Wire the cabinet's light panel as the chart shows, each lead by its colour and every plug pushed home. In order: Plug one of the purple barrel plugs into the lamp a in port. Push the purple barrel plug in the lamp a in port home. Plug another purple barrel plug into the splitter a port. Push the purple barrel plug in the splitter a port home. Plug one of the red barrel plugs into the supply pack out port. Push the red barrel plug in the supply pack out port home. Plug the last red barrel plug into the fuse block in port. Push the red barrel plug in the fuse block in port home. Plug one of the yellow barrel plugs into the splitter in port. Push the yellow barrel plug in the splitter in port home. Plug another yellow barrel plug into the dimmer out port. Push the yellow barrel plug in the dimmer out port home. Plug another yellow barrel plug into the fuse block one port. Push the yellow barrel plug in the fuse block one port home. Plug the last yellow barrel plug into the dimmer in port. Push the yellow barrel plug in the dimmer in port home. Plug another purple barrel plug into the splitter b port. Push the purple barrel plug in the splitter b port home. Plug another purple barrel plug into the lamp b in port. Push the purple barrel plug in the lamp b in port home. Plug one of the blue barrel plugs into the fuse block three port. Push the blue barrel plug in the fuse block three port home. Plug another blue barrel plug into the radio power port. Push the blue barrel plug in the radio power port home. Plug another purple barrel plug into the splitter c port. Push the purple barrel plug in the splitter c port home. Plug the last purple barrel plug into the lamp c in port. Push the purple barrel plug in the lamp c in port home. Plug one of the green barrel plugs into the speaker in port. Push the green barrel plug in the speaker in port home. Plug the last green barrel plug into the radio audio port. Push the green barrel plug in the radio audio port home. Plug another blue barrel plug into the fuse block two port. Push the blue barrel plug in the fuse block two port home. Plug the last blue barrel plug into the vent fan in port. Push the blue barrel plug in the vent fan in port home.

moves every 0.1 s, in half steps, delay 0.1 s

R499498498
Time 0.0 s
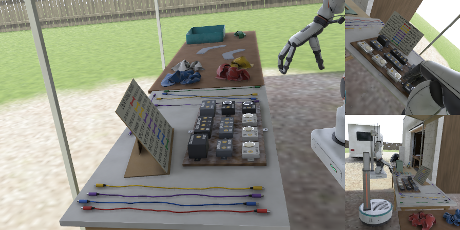C521 R632612644500600500400500501136t521485675i530648677m506649678r482650673l460647646e647515554

R499494498
R499480498e500482500
R499462498e500464500
R499450498e499454498
R498450497e500458497
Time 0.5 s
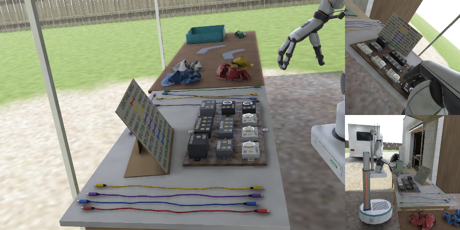C521 R632606644499600500400499501136t521485675i530648677m506649678r482650673l460647646e647511554

R499454498e499460498
R499460498e500460500
R499470498e501460504
Re501474504
R500498497
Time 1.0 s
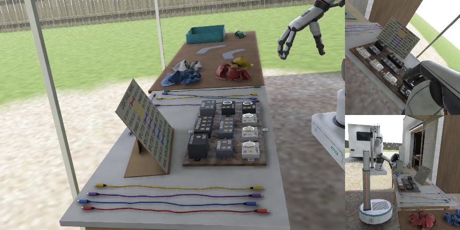C521 R632596644499600500400499501136t521485675i530648677m506649678r482650673l460647646e647499554

hold
hold
hold
hold
Ri499500500m500491500r500498500
Ri496500500m500463493r500472500l501489505
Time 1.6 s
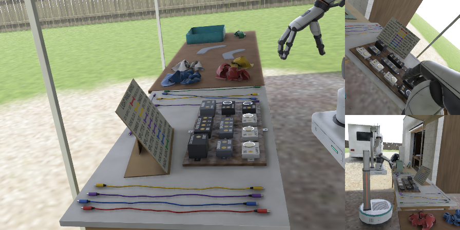C521 R632596644499600500400499501136t521485675i530648677m506649678r482650673l460647646e647498554

Ri493500499m501428466r501427480l505450508
Ri493500499m503426436r503413438l510414480
Rm503454443r503441426l509423439
Rr502479449l506460437
Rm501497490r501498483l501495459
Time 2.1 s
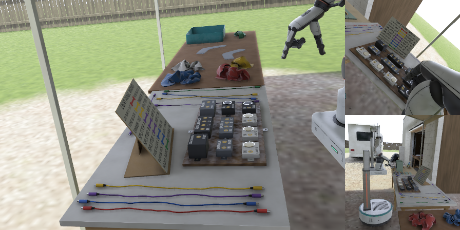C521 R632596644500600500400500501100t521484675i522648676m508564620r485558617l469560627e647498554

Rm500499492r501500497l500502491
Rm500500494r501500497l501500497
Rr500500497l500500498 B500499500
Rr500500497l500500497 B501494499
Rr500500498 B501485497
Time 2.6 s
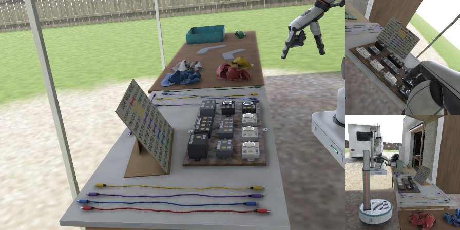C521 R632596644499600500400499501099t521484675i522648676m509562606r486556597l470555587e647498554

Rr500501498l500501499 B502476494
R498500504l500501499 B503468493
B504460491
Rr500501499 B504453490
B504446488
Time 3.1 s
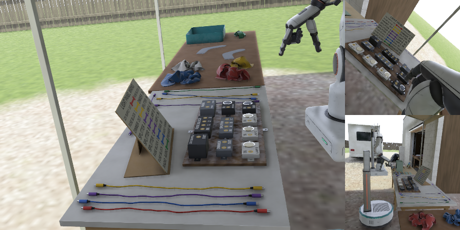C521 R634595661499600500400499503099t521484675i522648676m509562606r486557595l470556585e646498568

B505442487
B505438486
B505434485
B506432485
B506431485
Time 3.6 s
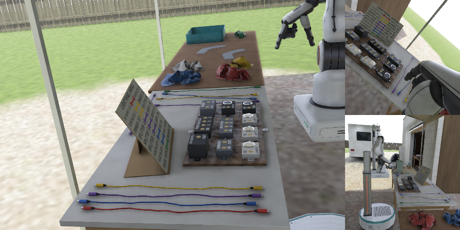C521 R639596696499600500400499509099t521484675i522648676m509562606r486557594l470556585e646498601

B506431485
B505431485
B505434486
B505438486
B505442487
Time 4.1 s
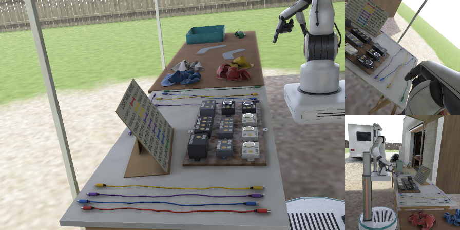C521 R645596731499600500401499514099t521484675i522648676m509562606r486557594l470556585e648498639

B505448488
B504455490
B504460491
B503469493
B502477495
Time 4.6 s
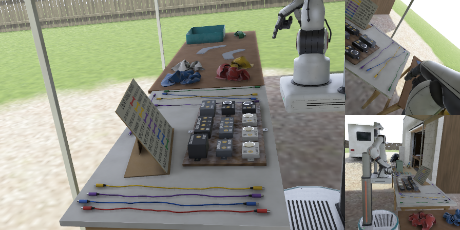C521 R652596760499600499402499518099t521484675i522648676m509562606r486557594l470556585e651498667

B501485497
hold
hold
hold
B500499500
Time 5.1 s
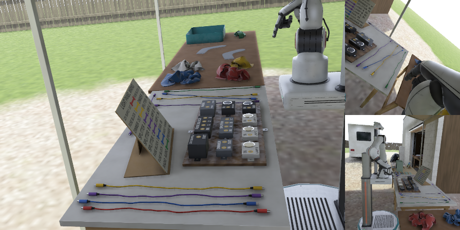C521 R654596765499600499402499519099t521484675i522648676m509562606r486557594l470556585e652498674

hold
hold
R489496495498500497500t500505501i500487502
R478494494494502495500t500511501i500482502
R461490494491504491500t500512501i500483501
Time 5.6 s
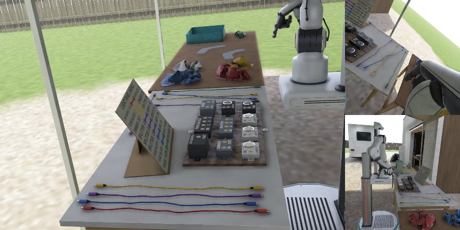C521 R653595765501600498402501519093t521487676i522641677m509562606r486557594l470556585e652498674

R450488492489504488500t500513500i500487500
R442488488488504484500t500512500i500487500
R437488489488506484500t500513500i500487500
R433490487489506485500t500513500i500487496
R433492487491506484500t500512500i500488489
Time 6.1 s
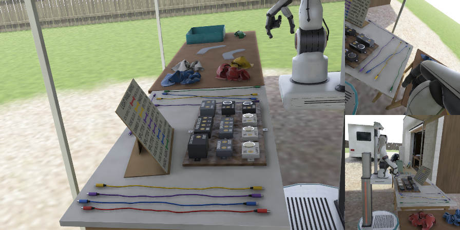C521 R639593763513598486404516523060t522508677i522617678m509562606r486557594l470556585e647497671

R436492487492508486500t500510499i501488481
R436492487494508485500t500510495i502489483
R436494487495508486500t500510488i502490490
R433496487497508485500t501510483i502490497
R436496487498508487500t500506488i500494500
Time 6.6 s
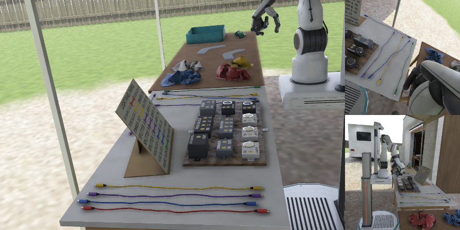C521 R622591759527594478410533528033t522526669i524598657m509562606r486557594l470556585e642497669

R438496486501508487500t501508489i500495500
R438496486502510489500t501511495i500496500
R437498484502510489500t502510496
R438498486505510489500t501507499
R436498487506510491500
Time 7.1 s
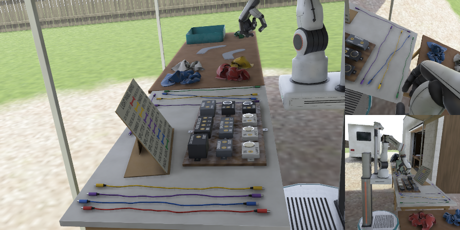C521 R605591755537589474418545536015t524540655i524591657m509562606r486557594l470556585e638496668

R438496486506512491500
R439498485507512492500t500502500
R437498484510512493500
R437498484510512493500t500498499
R439498485509510496500t501500499i501496499m500500498r500500499l501500499
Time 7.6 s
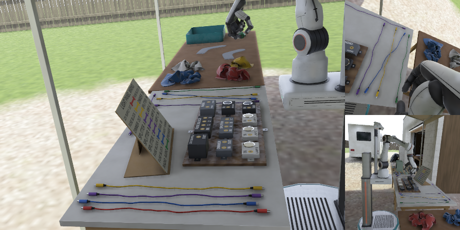C521 R589590752543587475427549547011t524543655i525590657m509562606r486557594l470556585e634496667

R439500485510512497500t500501500i500499500m500501500r499500500l501500500
R439500485510512497500t500503500i500498499m500500499r500500499l500500499
R439498485512512499500t500501500i500501500m500500501r500500501l500500501
R439498485513514501500m500500501
R439496485513514501500i500501500
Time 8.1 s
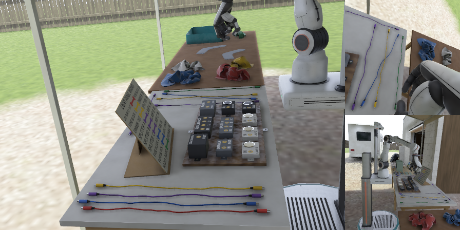C521 R572590749543588479435547560010t524544654i525589656m509562605r486557594l470556584e630497666

R439498485512514503500
R442498485514512505500
R442498485514512505500r500500499
R439498485512514506500
R439498485513514508500
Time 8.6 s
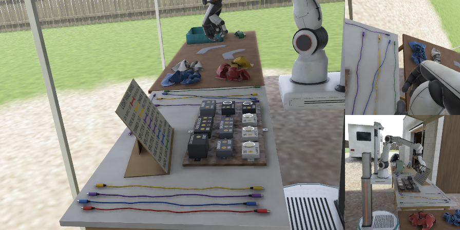C521 R555590745539591484443537573011t524543654i525590656m509562605r486557594l470556585e626497665

R441498484513514508500
R441498484513512511500
R442498485513512511500
R442498485511514512500
R444498484511514515500
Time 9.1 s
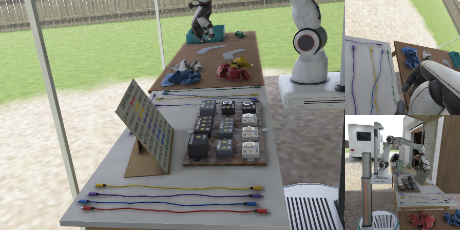C521 R538590742530595490452524584011t524543654i525590656m509562605r486557594l470556585e622498665

R444500484511512515500
R444500484511512515500
R441504484511512515500
R442504485509512516500
R445508486509512516500
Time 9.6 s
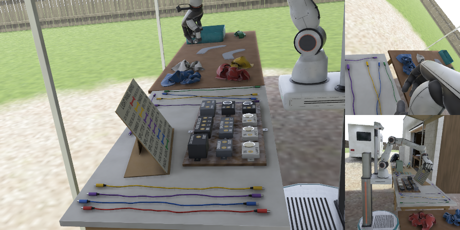C521 R521591739517599497461510591011t524543654i525590656m509562605r486557594l470556585e616500664

R445510486507512517500
R445512486507512517500
R446516487506512515500
R445522486505512516500
R448524486505512516500
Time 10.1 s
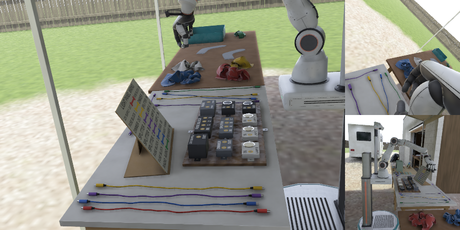C521 R504595735503600502471499596011t524543654i525590656m509562605r486557594l470556585e609502665

R451526487505512516500
R453530487505510516500
R455534489503510518500
R456538487503512518500
R459540488502512516500
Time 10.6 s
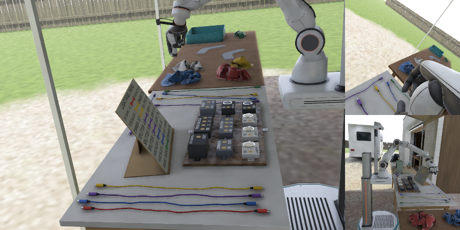C521 R491603733490599505482493598011t524543654i525590656m509562605r486557594l470556585e600507665

R461544491502510516500
R464546492500510517500
R467550489499512516500
R471550491499512516500
R472554493499510516500
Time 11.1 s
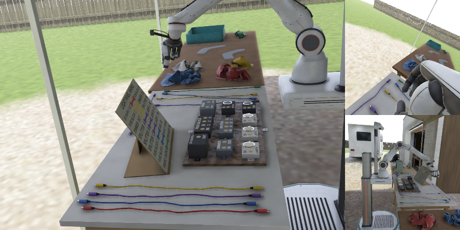C521 R478617730475597508495491599011t524543654i525590656m509562605r486557594l470556585e590513666

R475554493499510516500
R478556494499510516500
R481558494496510515500
R485560496496512515500
R488556497496512515500
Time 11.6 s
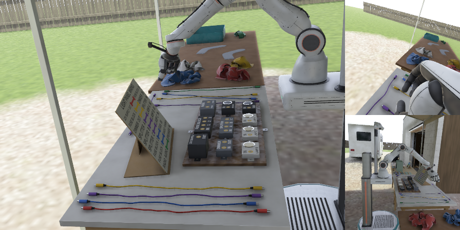C521 R470632729463593509507493600011t524543654i525590656m509562605r486557594l470556585e582521667

R489560495496510515500
R489560495496510515500
R492564496495510514500
R493562498495508511500
R496560498498504507500
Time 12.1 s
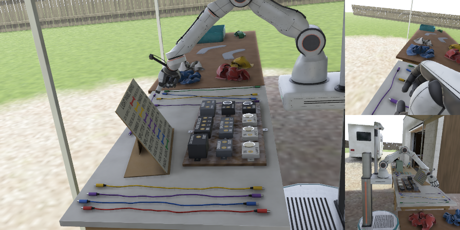C521 R466649728453588509517499599011t524543654i525590656m509562605r486557594l470556585e574530668

R499546498500502503500
R500530497
R502512499
hold
hold
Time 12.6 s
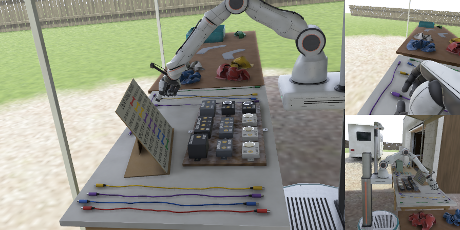C521 R466659727451587510519500598011t524543654i525590656m509562605r486557594l470556585e569536669

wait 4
R502496499
hold
hold
hold
R498514511
R492528523t500504499i500496499m500500499r500500499l500500498
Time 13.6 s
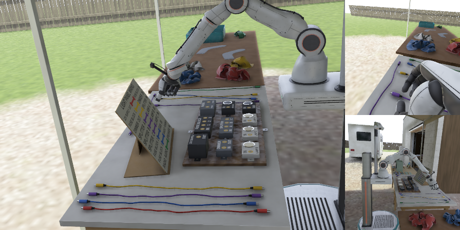C521 R466658727451587510519500598011t524543654i525590656m509562605r486557594l470556585e569536669

R490534530t500502500i500498500m500500501r499500500l500500499
R490532530t500503499i500497499m500500499
R493530528t501508498i501492497m500500496r500501497l501500497
R492530526t500499500i500499500m500500501r500500501l501500501
R495522516t501503499i501496499m500500499r500500499l501500499
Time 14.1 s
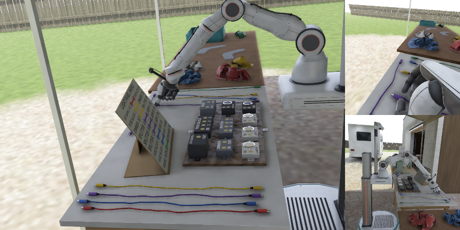C521 R463667734451587509519500598005t525548653i525586655m509562604r485557593l469556584e566545673

R501514504t499497502i499503502m500500503r500500502l500500502
R502508499r500500501
R502510499500500500500
hold
R503502500
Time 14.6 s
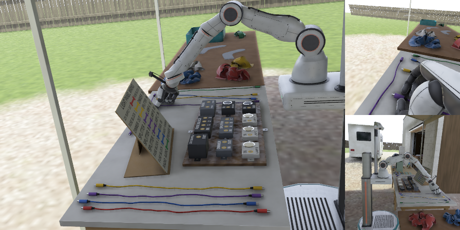C521 R462672736451587509519500598005t524548654i525586656m509561605r486557594l469556584e564549674

hold
Rt500499501
Rt500502501i500498500
Rt500505500i501495500
hold
Ri500495500
Rt499502500i500495500
Rt499498500i499500500
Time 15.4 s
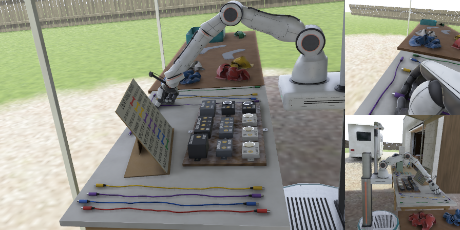C521 R462672736451587509518500598000t525551654i526582656m509561605r486557594l469556584e564549674

Rt500501499i501497498m500500499r500500498l501500499
Rt500506497i501494496m500500496r500500496l501500496
Rt501509496i502491495m500499495r500500496
Rm500500495r500500496l501501496
Rt500509497i501492497m500500495r500500496l501501496
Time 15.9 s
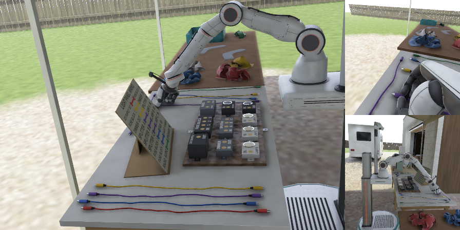C521 R462672736451587509518500598000t525552653i526579655m509561602r486557590l470556581e564549675

Rm500500495r500501496
Rm500500496r500501496l500501497
R503496500t501510496i502491496m500500496r500501496l500501497
R503492500m500500496r500501496l500501497
R503486500t500508497i501493497m500500496r500501496l500501497
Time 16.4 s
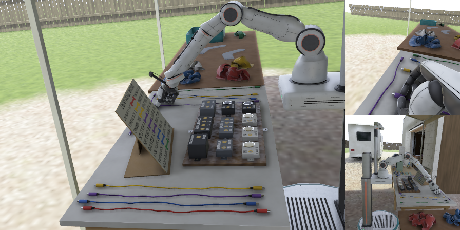C521 R462672736451587509518500598000t525553654i526579656m509561595r486558585l470558576e564549674

R503480500t500505498i500496498m500501497l500501497
R504476499t500504498m500502498r499502498l500501498
R509472499i501497498m500502498r499502498
R510472497
R510476497t501504498m500501499r500502499
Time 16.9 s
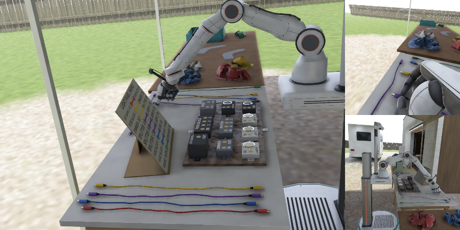C521 R463667736451587509519500598000t524552654i526579656m509563590r486560580l469559572e566545674

R507486500
hold
R503498500
hold
hold
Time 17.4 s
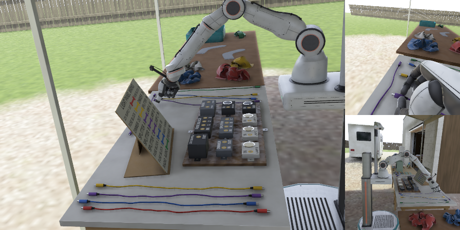C521 R464664736451587509519500598000t525553654i526579656m509564589r486561579l469559572e567542674

hold
R502482506
R502462513501502502500
R503434525505504504500t501505498i500495499
R505418534505506504500i500496499
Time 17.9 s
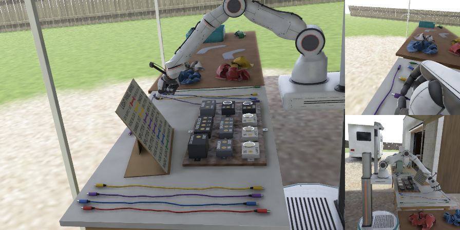C521 R464659738450586511520499598000t525552654i526579656m509564589r486561579l469559572e568540674

R504404539506506505500
R505400541506506505500t501506497i501495497
R507402540506506505500t501507497i501493497
R505398541508508507500t501508496i501492496
R504398539508508507500t501507497i501494497
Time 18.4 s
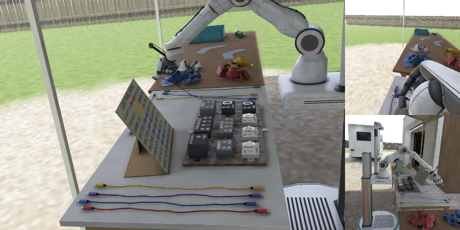C521 R465633750447583519525495597000t525553654i526579657m509564589r486561579l469559572e576530674

R504400539506508505500t501506497i501495497
R505400541508506507500t501505498i501496498
R507398540508506507500t501504498i501497498
R507398540508508507500
R507398540507508510500
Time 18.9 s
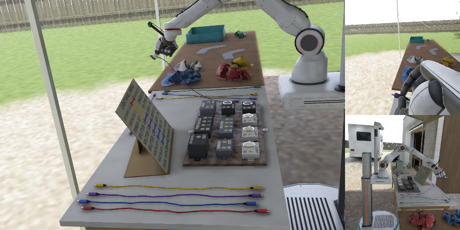C521 R466605761444578527532490594000t525553654i526579657m509564589r486561579l469559572e583522675

R510402535506508508500t500505498i500495498
R517402527506508505500i500496498
R530416503i501495498
R543438481502502499500t501505498i501496498
R556472454499498491500
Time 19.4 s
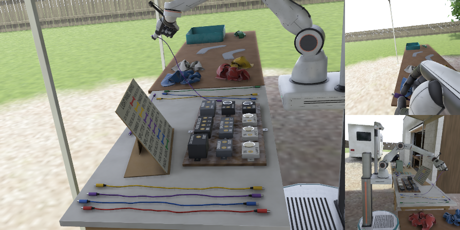C521 R471580767442574534538488592000t525553654i526579657m509564589r486561579l469559572e589516674

R562502432495496484500t501506498i501495498
R562524422493496480500t501507497i501494497
R558536420493494478500t501508497i501493497
R558542420493492478500t501509496i501492496
R558542420492492479500i501491495
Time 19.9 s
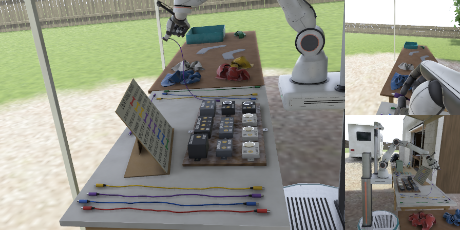C521 R487584748452583529532486594000t525553654i526579657m509564589r486561579l469559572e602506665

R560542419491492477500t502510495i502490495
R560540419492490476500
R559542418493490478500
R560542419493490478500
R558542420493488478500
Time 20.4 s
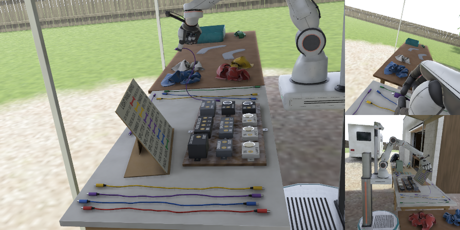C521 R503596726467592521521486597000t525553654i526579657m509564589r486561579l469559572e612500658

R560544419492486476500
R560542419492486476500
R560542416495486476500
R559544418495484476500
R558544420495484476500
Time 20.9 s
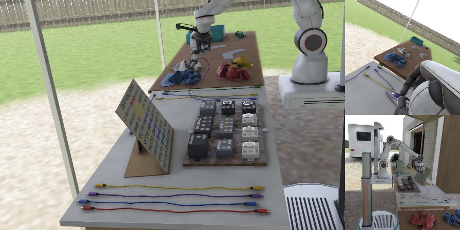C521 R520607704484598514506486599000t525553654i526579657m509564589r486561579l469559572e620497653

R560544419494482475500
R559542418496480474500
R557542419497480475500
R559544418498478474500
R559544418498478474500
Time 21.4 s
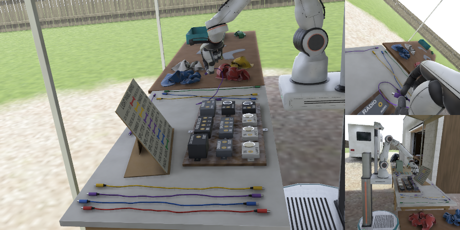C521 R536619682504599512486489598000t526553654i526579657m509564589r486561579l469559572e625496649

R559544418499476471500
R557544419499474471500
R557544422502474472500
R553542424503474473500
R552540425504472475500
